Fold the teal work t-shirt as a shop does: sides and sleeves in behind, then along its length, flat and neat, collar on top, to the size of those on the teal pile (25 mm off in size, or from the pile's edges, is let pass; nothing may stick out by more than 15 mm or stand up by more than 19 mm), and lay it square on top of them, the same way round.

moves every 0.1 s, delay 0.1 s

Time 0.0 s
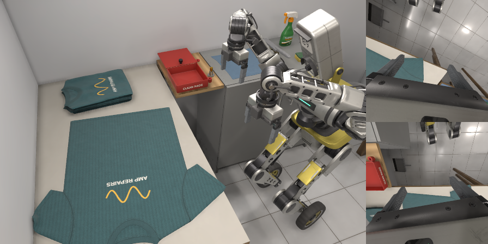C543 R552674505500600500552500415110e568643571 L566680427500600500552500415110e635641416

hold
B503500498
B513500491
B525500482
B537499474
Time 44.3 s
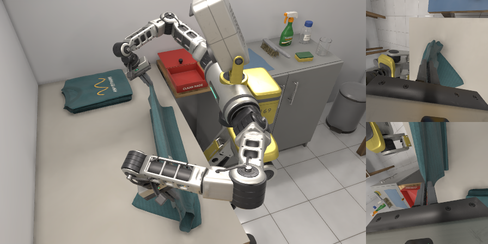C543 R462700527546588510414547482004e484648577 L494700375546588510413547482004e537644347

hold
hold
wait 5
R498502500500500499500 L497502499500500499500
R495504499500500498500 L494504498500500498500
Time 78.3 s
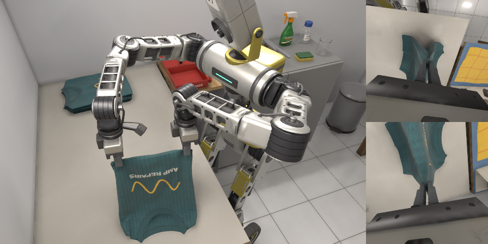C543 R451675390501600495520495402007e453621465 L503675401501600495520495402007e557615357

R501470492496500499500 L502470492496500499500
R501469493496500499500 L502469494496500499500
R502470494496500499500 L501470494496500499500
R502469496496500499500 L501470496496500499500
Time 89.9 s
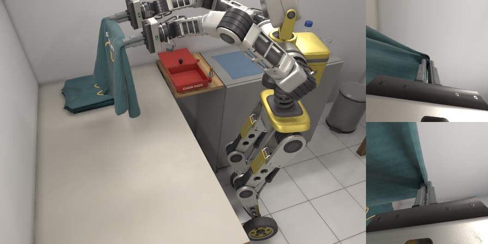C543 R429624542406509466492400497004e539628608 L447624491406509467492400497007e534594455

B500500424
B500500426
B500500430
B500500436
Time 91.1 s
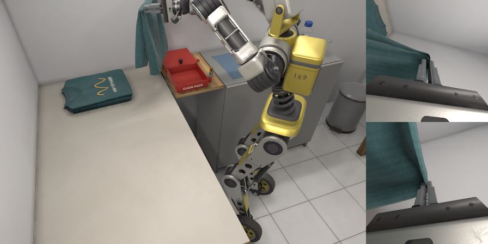C543 R465624614401509511491400501004e588628624 L459624561401509511491400501007e521594487

L500500500 B504500505
B506500506
L500500500500499500500 B508500506
B509500507
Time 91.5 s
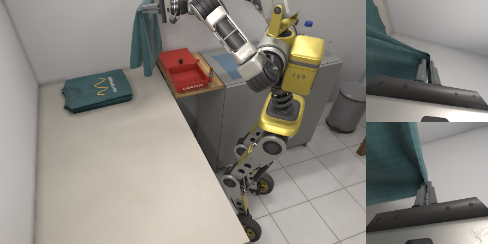C543 R461624612401509510491400501004e584628625 L456624559401509510491400501007e519594487

B509500508
B509500509
B509500509
B509500508
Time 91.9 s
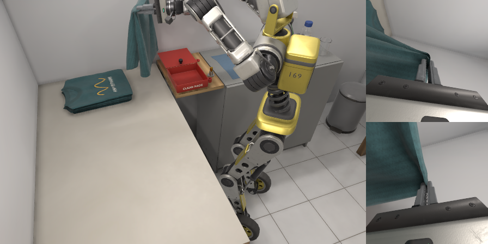C543 R454624610401509507491400500004e577628626 L450624557401509507491400500007e515594487

B508500507
B507500506
B505500504
B503500502
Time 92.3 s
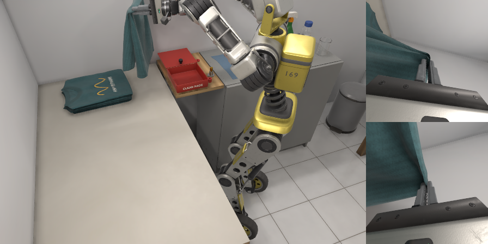C543 R449624609401509505491400500004e571628627 L446624555401509505491400500007e513594486

hold
hold
B501500501
hold
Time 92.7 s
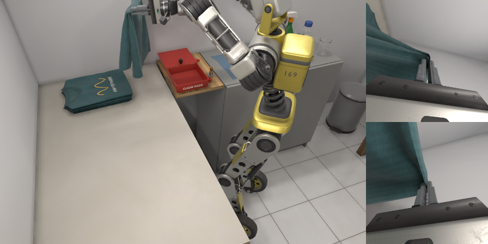C543 R448624608401509505491400500004e571628627 L446624555400509504491400500007e512594486

B501500501
B501500502
B502500502
L500500500 B503500502
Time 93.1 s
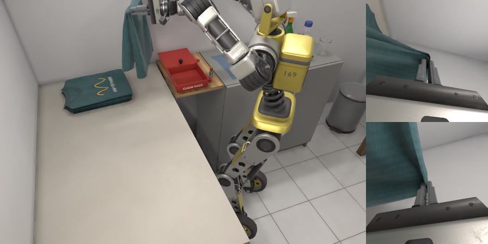C543 R447624608401509505491400500004e570628627 L445624555400509504491400500007e512594486

B503500502
B503500503
B503500503
B503500503
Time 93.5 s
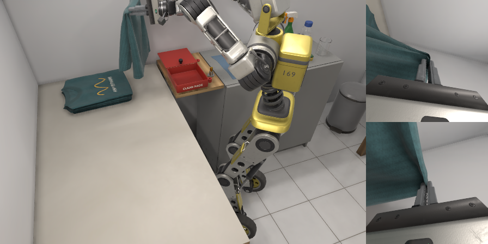C543 R445624607400509504491400500004e567628628 L443624554400509503491400500007e511594486

B504500503
B504500504
B504500504
B504500504
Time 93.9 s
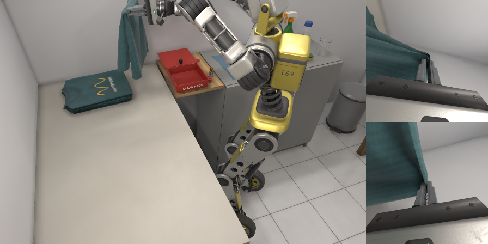C543 R442624606400509503491400500004e565628628 L441624553400509502491400500007e509594486

B505500504
B505500504
B505500505
R501499500499499501500 B507499506
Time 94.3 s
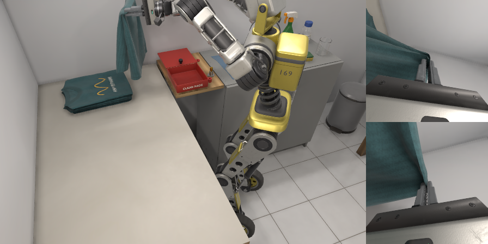C543 R440624605400509502491400500004e562628628 L439624552400509501491400500007e508594485

R500500500500500500500 B498500498
B491500493
B488500490
hold
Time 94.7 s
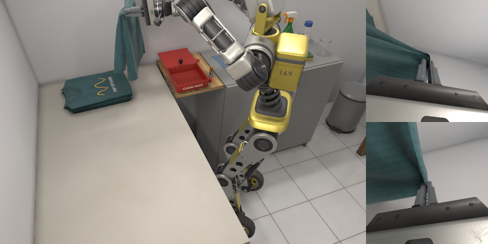C543 R442624606400509503491400500004e566628627 L441624552400509502491400500007e510594485

hold
hold
hold
hold
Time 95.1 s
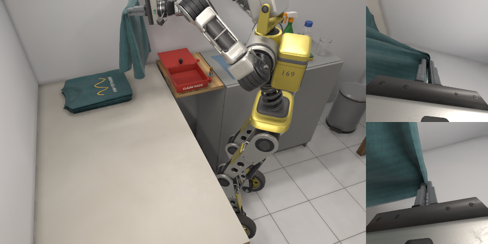C543 R444624606400509503491400500004e567628627 L442624553400509502491400500007e511594485

hold
hold
hold
hold
